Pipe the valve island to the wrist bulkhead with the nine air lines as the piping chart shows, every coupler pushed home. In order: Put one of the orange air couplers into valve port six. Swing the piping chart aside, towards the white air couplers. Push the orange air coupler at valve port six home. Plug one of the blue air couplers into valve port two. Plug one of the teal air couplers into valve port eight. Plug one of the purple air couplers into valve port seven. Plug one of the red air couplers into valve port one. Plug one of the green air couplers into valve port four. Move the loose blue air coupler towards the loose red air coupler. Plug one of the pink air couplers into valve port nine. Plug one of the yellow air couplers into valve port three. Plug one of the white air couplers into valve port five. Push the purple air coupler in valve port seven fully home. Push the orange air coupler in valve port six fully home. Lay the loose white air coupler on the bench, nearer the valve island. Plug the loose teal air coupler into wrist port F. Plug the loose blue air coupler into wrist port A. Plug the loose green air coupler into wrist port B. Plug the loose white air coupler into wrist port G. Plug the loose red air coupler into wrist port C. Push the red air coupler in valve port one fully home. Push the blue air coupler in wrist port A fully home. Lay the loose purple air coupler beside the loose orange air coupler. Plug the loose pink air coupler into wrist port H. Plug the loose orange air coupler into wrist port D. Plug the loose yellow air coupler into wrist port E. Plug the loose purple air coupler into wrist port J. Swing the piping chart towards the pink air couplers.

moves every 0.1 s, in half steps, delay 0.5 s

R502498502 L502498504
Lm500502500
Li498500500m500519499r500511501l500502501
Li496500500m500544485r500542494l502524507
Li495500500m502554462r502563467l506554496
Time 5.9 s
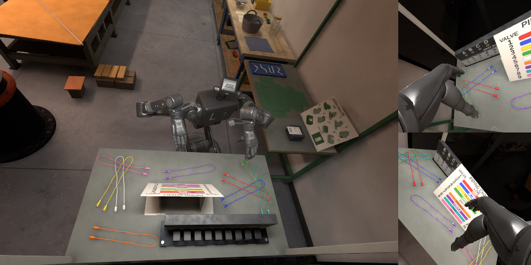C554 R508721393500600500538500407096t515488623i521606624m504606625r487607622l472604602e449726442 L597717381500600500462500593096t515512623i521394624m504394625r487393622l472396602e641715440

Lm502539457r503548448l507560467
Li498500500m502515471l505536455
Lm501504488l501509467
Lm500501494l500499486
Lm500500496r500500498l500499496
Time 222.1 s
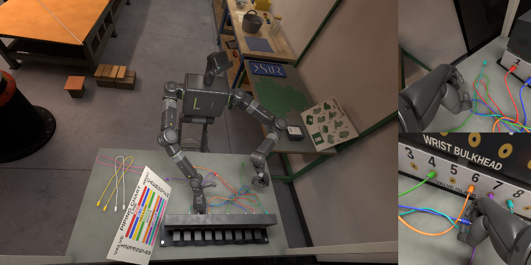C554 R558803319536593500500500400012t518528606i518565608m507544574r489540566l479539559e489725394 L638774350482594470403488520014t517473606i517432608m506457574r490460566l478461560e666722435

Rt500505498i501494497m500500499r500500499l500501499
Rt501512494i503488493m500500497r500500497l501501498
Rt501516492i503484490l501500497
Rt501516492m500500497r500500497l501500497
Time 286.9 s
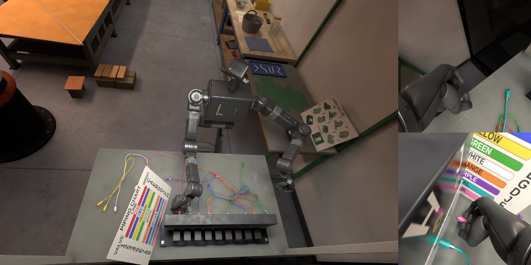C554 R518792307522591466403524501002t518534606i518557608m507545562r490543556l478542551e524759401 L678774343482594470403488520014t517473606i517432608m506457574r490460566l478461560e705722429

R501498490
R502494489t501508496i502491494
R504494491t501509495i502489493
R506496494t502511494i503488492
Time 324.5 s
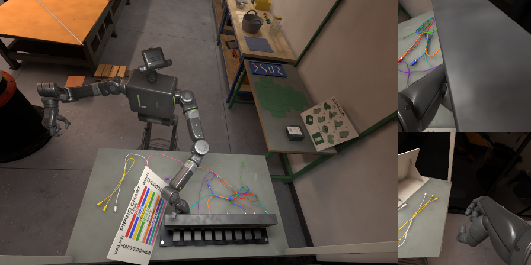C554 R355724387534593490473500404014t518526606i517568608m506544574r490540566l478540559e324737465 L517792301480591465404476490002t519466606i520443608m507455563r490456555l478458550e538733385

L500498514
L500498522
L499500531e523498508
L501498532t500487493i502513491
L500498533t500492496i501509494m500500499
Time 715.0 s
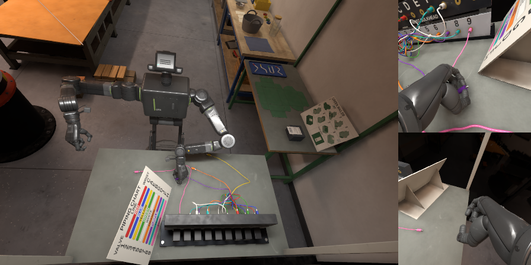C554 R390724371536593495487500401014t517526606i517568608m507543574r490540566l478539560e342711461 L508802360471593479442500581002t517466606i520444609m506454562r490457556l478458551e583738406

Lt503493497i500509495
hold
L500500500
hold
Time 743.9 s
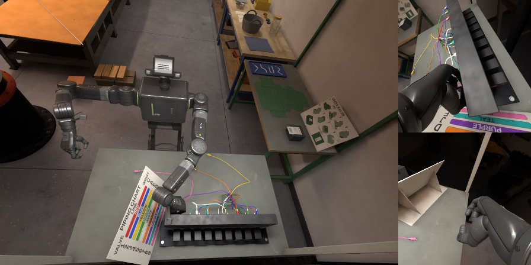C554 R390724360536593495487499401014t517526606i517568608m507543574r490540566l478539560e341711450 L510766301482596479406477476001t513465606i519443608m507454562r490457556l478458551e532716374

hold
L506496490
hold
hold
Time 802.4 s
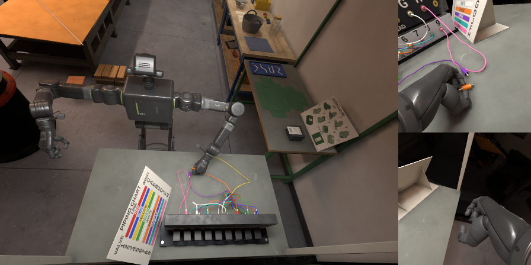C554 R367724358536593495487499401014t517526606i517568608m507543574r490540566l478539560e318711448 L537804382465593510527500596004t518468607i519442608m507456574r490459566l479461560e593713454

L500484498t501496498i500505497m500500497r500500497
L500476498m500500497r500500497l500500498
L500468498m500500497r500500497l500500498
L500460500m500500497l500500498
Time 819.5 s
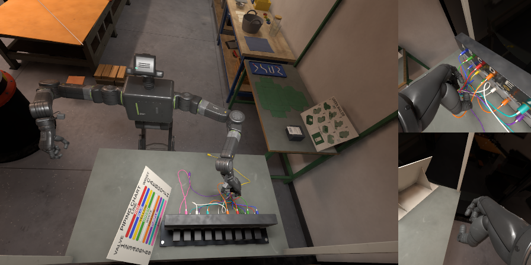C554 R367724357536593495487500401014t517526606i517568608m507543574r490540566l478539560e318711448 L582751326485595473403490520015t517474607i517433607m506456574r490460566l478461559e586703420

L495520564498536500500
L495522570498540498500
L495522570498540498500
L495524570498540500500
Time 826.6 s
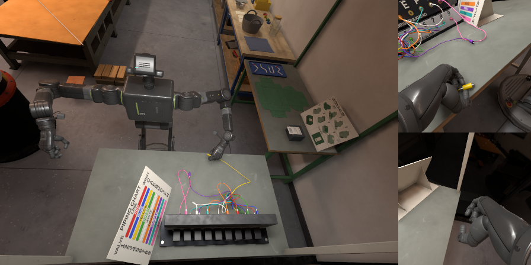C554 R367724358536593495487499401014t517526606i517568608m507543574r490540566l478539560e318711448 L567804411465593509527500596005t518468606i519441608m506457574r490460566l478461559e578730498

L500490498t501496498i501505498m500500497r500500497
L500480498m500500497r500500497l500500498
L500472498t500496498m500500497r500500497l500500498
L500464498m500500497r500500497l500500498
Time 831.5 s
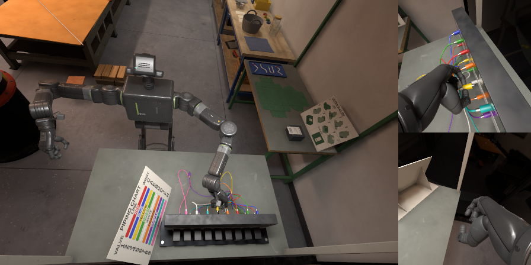C554 R367724357536593495487500401014t517526606i517568608m507543574r490540566l478539560e318710448 L568766311483592464403478489002t517466606i521443607m506455563r490457556l478458551e573705400

hold
L502498498
L504498492502500502500
L505498488
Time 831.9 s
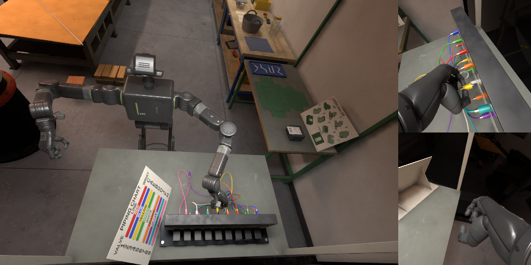C554 R367724357536593495487500401014t517526606i517568608m507543574r490540566l478539560e318710448 L568767310483592464403478489002t517466606i519443608m506455563r490457556l478458551e573705400

L503498488
L500498490
L500498490
L500498492500498500500
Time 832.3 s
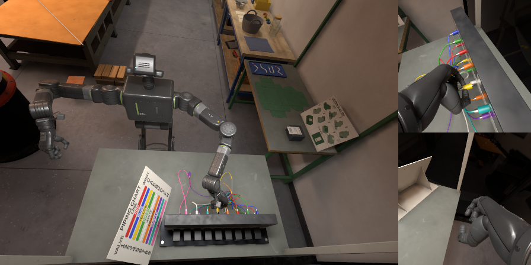C554 R367724357536593495487500401014t517526606i517568608m507543574r490540566l478539560e318710448 L568767310483592464403478489002t517466606i518443608m506455563r490457556l478458551e573705400

L500498492500496500500
L500498492500494500500t502492496i502510495
L498498492500492500500t502490495i502511494
L498496490498490500500t503489494i503512493
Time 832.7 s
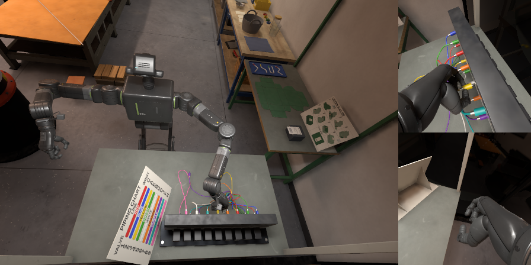C554 R367725357536593495487500401014t517526606i517568608m507543574r490540566l478539560e318710448 L568767307482592465403477489002t517466606i518443608m506455563r490457556l478458551e571705398

L499498488500490500500t503487493i503514492
L500498490500492500500t503485492i503515491
hold
L500498492t504485492
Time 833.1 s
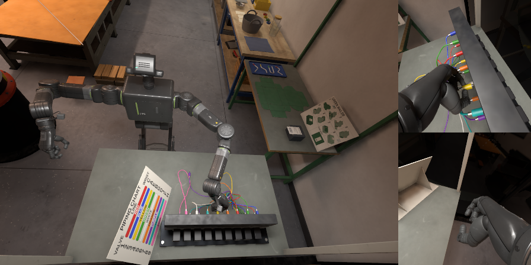C554 R367724357536593495487499401014t517526606i517568608m507543574r490540566l478539560e318710448 L568767307483592465404477486002t517466606i518443608m506455563r490457556l478458551e570706396

hold
hold
hold
L498498490
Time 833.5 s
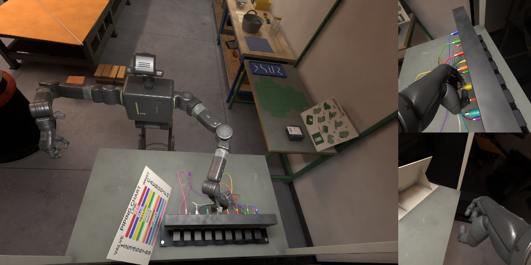C554 R367724358536593495487499401014t517526606i517568608m507543574r490540566l478539560e318710448 L568766306485592464405477481002t516466606i519443608m506455563r490457556l478458551e568706394

L499498488
L499500486
L499500484498500500500
hold
L499498484
L499496486500500500500t506485492
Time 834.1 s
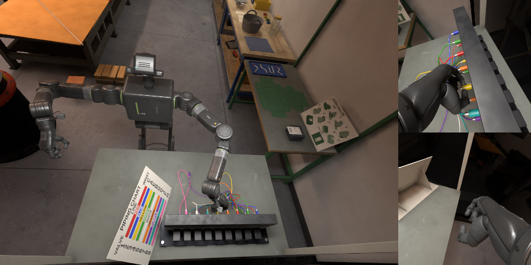C554 R367724358536593495487499401014t517526606i517568608m507543574r490540566l478539560e318710448 L568766306485592464405477480001t515465606i519443608m506455563r490457556l478458551e567706394

L499496488
hold
hold
hold
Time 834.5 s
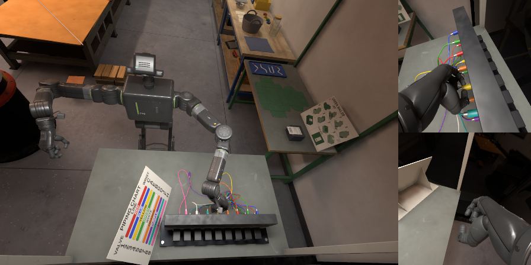C554 R367724358536593495487499401014t517526606i517568608m507543574r490540566l478539560e318710448 L568766305486592463405477480001t515465606i519443608m506455563r490457556l478458551e567706394

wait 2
L499496488
hold
L500498492500506500500
L500498498500510500500
L502498504500514500500
L502498508500514500500t506485492
L502498506500510500500
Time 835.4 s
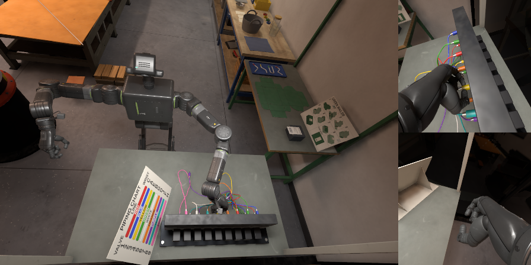C554 R367724358536593495487499401014t517526606i517568608m507543574r490540566l478539560e318710448 L568766304486592463405477480001t515465606i519443608m506455563r490457556l478458551e566706393

Lt504486492i502513492
Lt503491495i501509495
Lt503493497i501507497
Lt503491496i502508496
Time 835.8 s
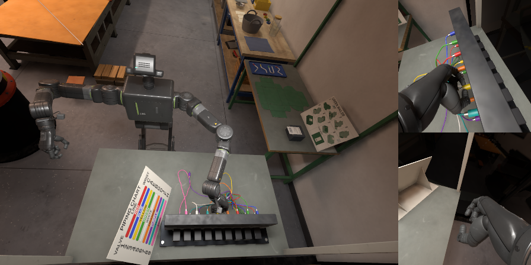C554 R367724357536593495487500401014t517526606i517568608m507543574r490540566l478539560e318710448 L568767305484592464404477486001t517466606i519443608m506455563r490457556l478458551e568706395

Lt503489495i502510495
Lt502488494i501512493
Lt502492496i500508495
Lt502493496
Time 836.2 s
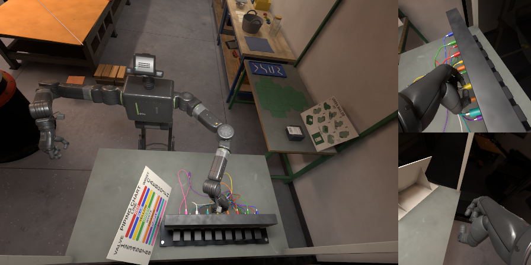C554 R367725357536593495487500401014t517526606i517568608m507543574r490540566l478539560e318710448 L568767305483592465403477489002t519466606i519443608m506455563r490457556l478458551e569706396

Lt501490495i497511492
L502498504t502492496i500508495
L502498508t502490495i501509495
Lt502488494i502510494
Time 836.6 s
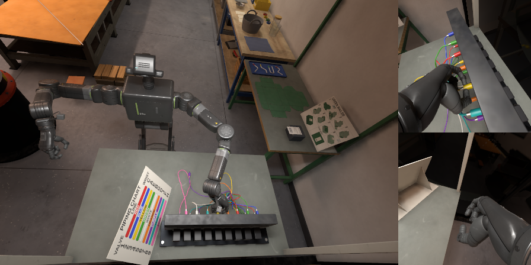C554 R367725357536593495487500401014t517526606i517568608m507543574r490540566l478539560e318710448 L568767306483592465403478489002t520466607i524443609m506455563r490457556l478458551e569706396

Lt502487493i503512493
Lt502485492i503513492
Lt501484491i503514491
hold
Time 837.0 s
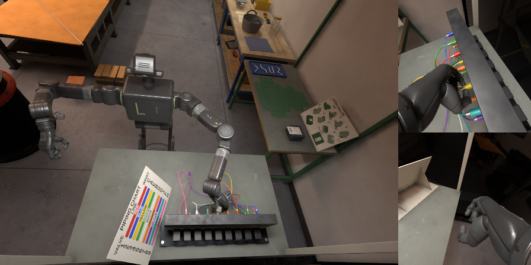C554 R367725357536593495487500401014t517526606i517568608m507543574r490540566l478539560e318710448 L568767305483592465403477489002t519466606i519443608m506455563r490457556l478458551e569706396

hold
Lt501491496i502508496
L502498504t500499500i500501500
L502498502t500501500i499499500
L502498500t500502500i499499499
L502498500t500502499i499499499
L502496502t500503499i499498499
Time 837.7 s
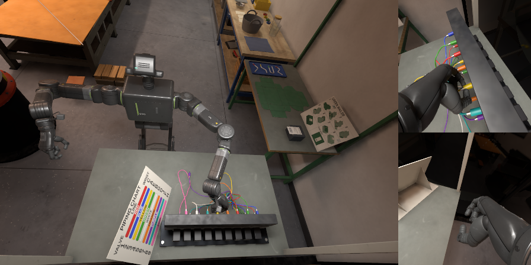C554 R367725357536593495487500401014t517526606i517568608m507543574r490540566l478539560e318710448 L568767306482592465403477489002t520466606i519444608m506455563r490457556l478458551e570706396

L502490504t499506499i499491500m500501504r500502502l500501501
L504484508t498506500m500501506r500502506l501502505
L505470518500502500500t498502500m500500507r500500505l500501503
L507460530500506498500m500500506r500501503l501501505
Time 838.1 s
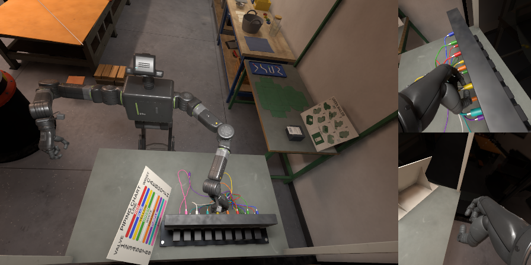C554 R367725357536593495487500401014t517526606i517568608m507543574r490540566l478539560e318710448 L568767306483592465403477489005t520468607i519442608m506455563r490457556l478458551e570706396

L504454548500516494500t499499500m500500505r500500502l500501504e538476550
L499456564500526492500r500500502e547474564
L495462572500534490500m500500502r500500502
L493464572499534488500r500500502l501500501
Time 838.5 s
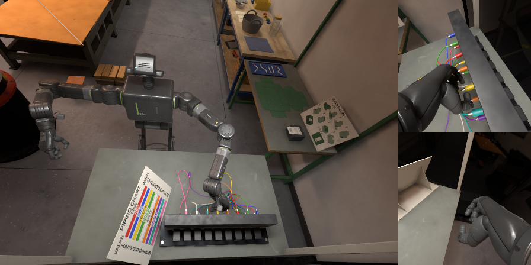C554 R367725357536593495487500401014t517526606i517568608m507543574r490540566l478539560e318710448 L569765307483592465403477489015t519475606i518434608m506456567r490459560l478460554e570705397

L495474560498530490500r500500502
L496480544500522492500r500500502
L497490522500512496500
hold
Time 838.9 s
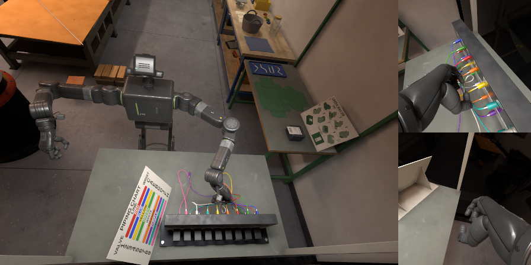C554 R367725357536593495487500401014t517526606i517568608m507543574r490540566l478539560e318711448 L569756316482593467402482501014t518474606i517433608m506456573r490459563l478461558e577701405

L500500500
hold
hold
hold
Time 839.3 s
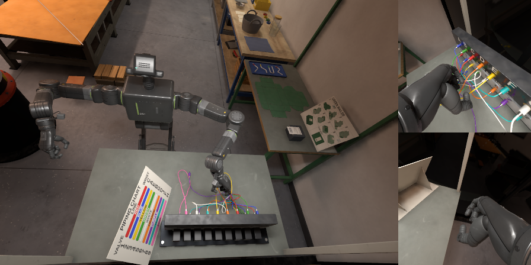C554 R367724357536593495487499401014t517526606i517568608m507543574r490540566l478539560e318711448 L568752327483594469403488519014t517474606i517433608m506457574r490459565l479461559e585701418

hold
L502498502
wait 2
L500500502
hold
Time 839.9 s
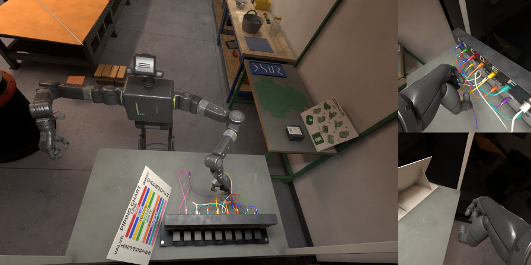C554 R367724357536593495487500401014t517526606i517568608m507543574r490540566l478539560e318711448 L568751328483594469403488520014t517474606i517433608m506457574r490459566l479461559e585701419

hold
L496502504500510500500t500499500i500502499
L490506510500522500500t500496499i500504498m500500498r500500499l500500499
L485512515500532500500t500499500i500501500m500500501r500501500l500501500
L483514519500538498500m500500501r500500501
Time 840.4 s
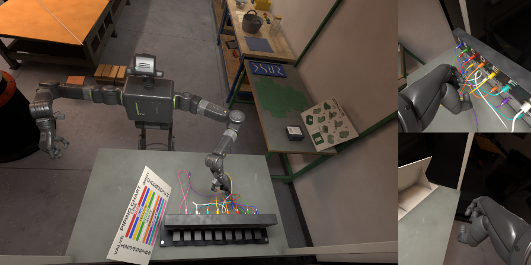C554 R367724357536593495487500401014t517526606i517568608m507543574r490540566l478539560e318711448 L568751328483594469403488520014t517474606i517433608m506457574r490459566l479461559e585701419

L481514519498542498500l500500501
L479514519498544500500
L481516519498542500500
L481516519498542500500
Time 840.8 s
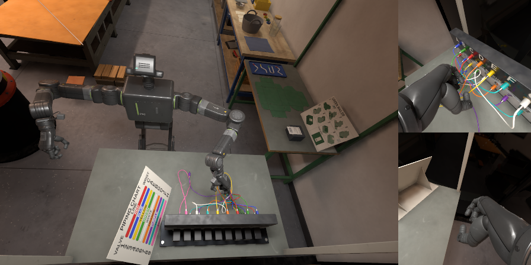C554 R367724357536593495487500401014t517526606i517568608m507543574r490540566l478539560e318711448 L567752329481594471404489526012t518472606i518435607m506457573r490459565l479461559e586701421

L479514519498542500500
L479514519498542500500
L479516519498542500500
L481516519500542500500
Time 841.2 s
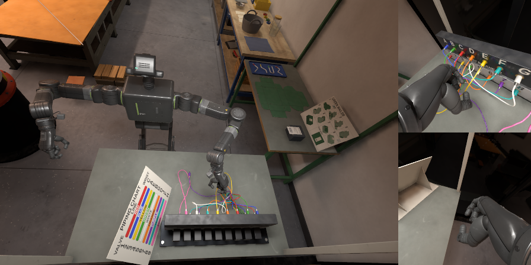C554 R367724357536593495487500401014t517526606i517568608m507543574r490540566l478539560e318711448 L563755333475594476415490551012t517472606i518434608m506457574r490460566l479461560e589704428

L479514517498542500500
L479514517498542500500
L479516519498542500500
L479516519498542500500
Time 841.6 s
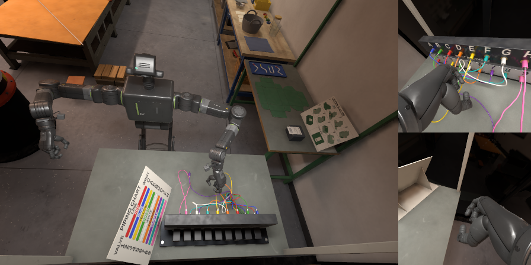C554 R367724357536593495487500401014t517526606i517568608m507543574r490540566l478539560e318711448 L558758337469594483433491573012t517473606i518434608m506457574r490459566l479461560e591706435

L479516519498542500500
L479516517500542500500
L479516517500542502500e502498502
L479514517498542502500e502498498
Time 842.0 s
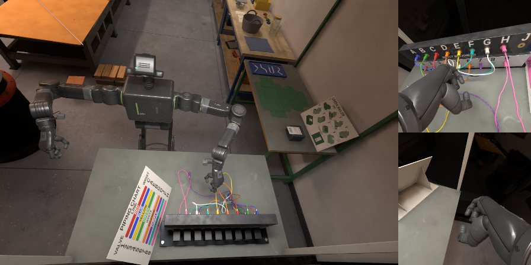C554 R367724357536593495487500401014t517526606i517568608m507543574r490540566l478539560e318711448 L554761341466594492456492590012t517473606i518434608m506457574r490459566l479461560e592708439

L477516519498544500500e502498496
L477516519498544500500e498502492
L477514519498542502500e500500490
L479514519498542502500
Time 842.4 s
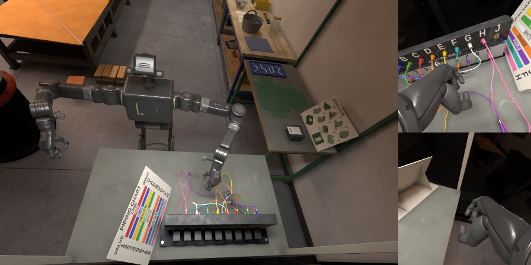C554 R367724357536593495487499401014t517526606i517568608m507543574r490540566l478539560e318711448 L550765345465594501483493598012t517473606i518434608m506457574r490459566l479461560e592709441

L479516517498542500500
L477516519500544500500
L477516517500542502500
L477516517498542502500
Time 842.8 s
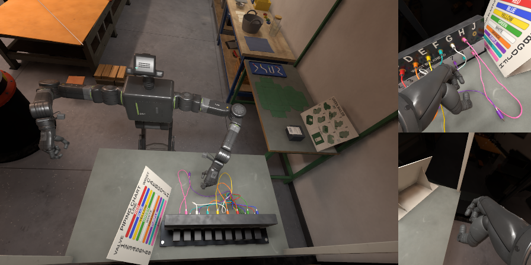C554 R367724357536593495487500401014t517526606i517568608m507543574r490540566l478539560e318711448 L546768349466594510512494599012t517473606i518434608m506457574r490459566l479461560e592709441

L479518517498542502500
L479518519500544502500
L479516517500542502500
L479518517500542502500
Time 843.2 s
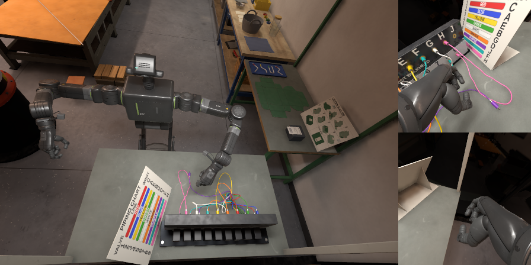C554 R367724357536593495487499401014t517526606i517568608m507543574r490540566l478539560e318711448 L542771353470594518540495592012t517473606i518434608m506457574r490459566l479461560e592709438

L479520517500542502500
L479520517498542502500
L481522515498542502500e486506461
L483524515500542500500e484504459
